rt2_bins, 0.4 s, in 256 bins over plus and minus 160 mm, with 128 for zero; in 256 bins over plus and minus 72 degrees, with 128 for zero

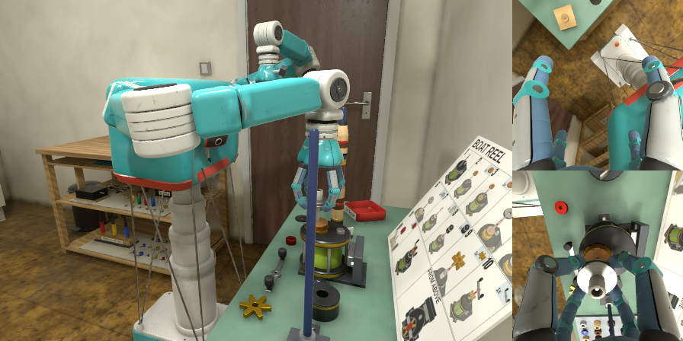R 486 -273 150, -1 -1 -100, 65 -76 0, 44, tips 0 -29 123, 28 0 124, 0 28 123, -29 0 124. L 275 84 307, 0 0 -100, 0 -100 0, 126, tips 0 73 123, 73 0 123, 0 -73 123, -73 0 123. Base. Camera 560 -841 372, -33 91 -27, 94 33 -2

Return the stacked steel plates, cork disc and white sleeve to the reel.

0 128 127 126 128 127 79 196 128 128 128 128 128 128 128 129 128 128 128 128 128 128 128 128 128 128 0 128 128 128 128 128 128 128 128 128 128 128 128 128 128 128
